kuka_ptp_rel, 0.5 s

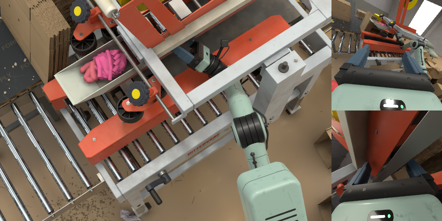R joints 50 23 -16 86 145 90 79, 333 -669 957, 83 -21 51, 13 -83 -54, 94. L joints -20 -26 -15 119 65 62 89, 256 86 1047, 33 -94 -7, -91 -34 22, 94. Torso joints 101. Camera 164 101 2480, 10 -33 -94, -98 -19 -3

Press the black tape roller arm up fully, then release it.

R: PTP_REL {A1 -2.88, A2 -6.91, A3 -0.46, A4 14.30, A5 -2.90, A6 -5.12, A7 -3.93}
L: PTP_REL {A1 0.00, A2 0.08, A3 -0.08, A4 -0.07, A5 0.01, A6 0.07, A7 -0.02}
